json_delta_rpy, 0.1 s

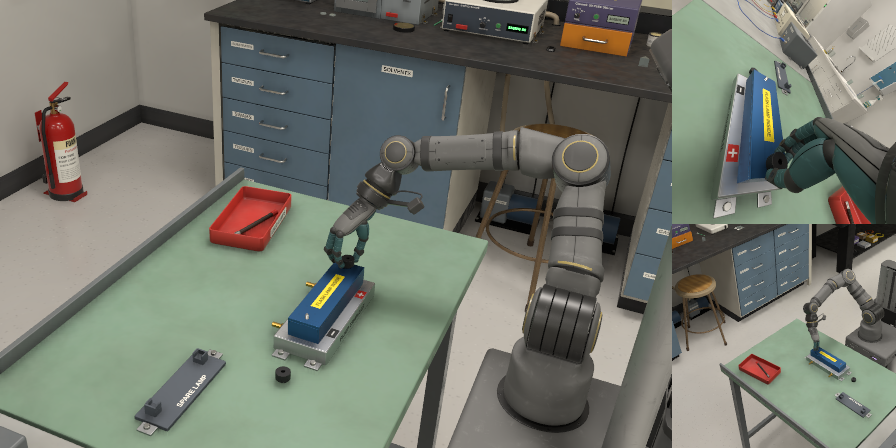R 456 -94 83, 0 -1 -100, 62 78 -1, 18, tips 13 24 104, 18 55 106, 3 53 105. Base. Camera 43 1015 842, 32 -80 -50, -92 -40 5

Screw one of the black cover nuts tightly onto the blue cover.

{"arm": {"position": {"x": -0.6, "y": -0.6, "z": -0.7}, "rotation": {"roll": 0.0, "pitch": 0.1, "yaw": -11.2}, "grip": 0.03}}
